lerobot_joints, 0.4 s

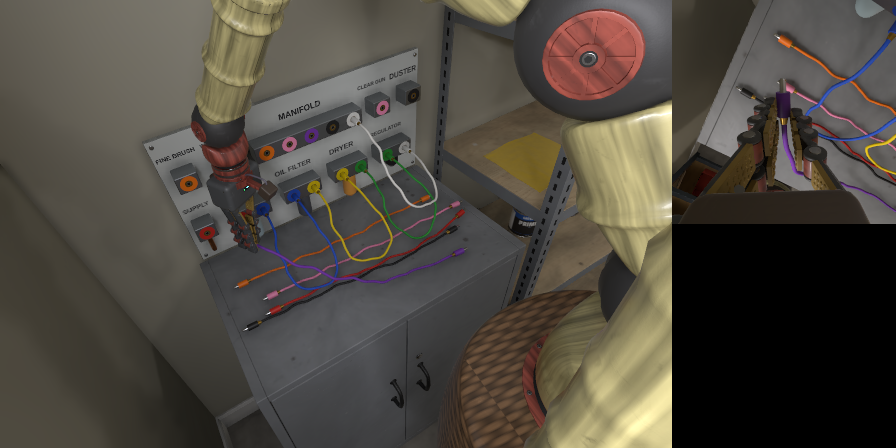R joints -30 31 21 88 3 34 -12, 584 329 214, 5 7 -100, 64 -77 -2, 12. Torso joints 464. Base. Camera -45 309 781, 71 -19 -68, -36 -93 -11
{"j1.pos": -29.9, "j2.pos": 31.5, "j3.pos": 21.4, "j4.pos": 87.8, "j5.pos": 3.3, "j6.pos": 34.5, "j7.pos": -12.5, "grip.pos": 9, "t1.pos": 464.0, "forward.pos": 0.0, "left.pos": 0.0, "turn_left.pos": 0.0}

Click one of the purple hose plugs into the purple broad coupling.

{"j1.pos": -27.8, "j2.pos": 32.2, "j3.pos": 17.7, "j4.pos": 83.1, "j5.pos": -0.6, "j6.pos": 42.2, "j7.pos": 5.6, "grip.pos": 0, "t1.pos": 464.0, "forward.pos": 0.1, "left.pos": 0.0, "turn_left.pos": 0.0}
